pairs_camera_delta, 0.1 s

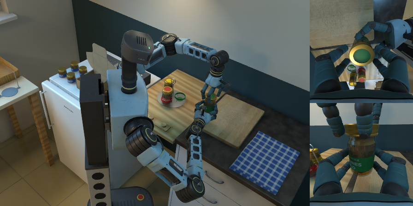R 281 19 1551, 44 -56 70, 90 32 -31, 49, tips 19 -32 130, 19 34 131, -19 33 131, -19 -32 131. L 287 -37 1510, -5 76 64, -72 41 -55, 59, tips 19 37 131, 19 -37 131, -19 -37 131, -19 37 131. Base. Camera 1158, 5 -77 -64

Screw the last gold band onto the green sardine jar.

R: position x=+0 y=+0 z=-1 grip=-15 thumb thumb_x=+0 thumb_y=+40 thumb_z=-19 index index_x=-2 index_y=-57 index_z=-36 middle middle_x=-2 middle_y=-57 middle_z=-37 ring ring_x=-2 ring_y=+56 ring_z=-36 | L: position x=-1 y=+1 z=+0 rotation rx=+1.8 ry=-27.2 rz=-22.7 grip=-1 thumb thumb_x=+0 thumb_y=+1 thumb_z=+0 index index_x=+0 index_y=+0 index_z=+0 middle middle_x=+0 middle_y=-1 middle_z=+0 ring ring_x=+0 ring_y=+1 ring_z=+0 | base forward=+0 left=+0 turn_left=+0.0
